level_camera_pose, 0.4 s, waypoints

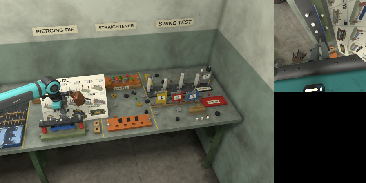R -400 1119 1042, 17 98 1, -3 0 100, 11. Base. Camera 1300, 2 67 75, 100 -3 0
R400780511517598501497500600011 B500500500

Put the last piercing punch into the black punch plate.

R400783511516599500498500600000
